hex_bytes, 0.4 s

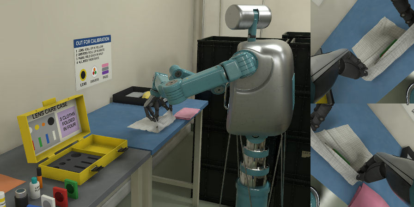R 85 573 2004, 32 94 -11, -89 34 31, 0, tips 15 40 125, 21 50 126, 3 47 125. L 5 573 1819, 30 94 -16, 83 -34 -43, 0, tips 15 -42 125, 22 -49 125, 3 -46 125. Base. Camera 1462, 0 26 97, 100 -1 0

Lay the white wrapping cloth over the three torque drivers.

7F087B8179E67F3803FE88008008008008008008008008007F578880C604807804FFF800800800800800800800800800800800800
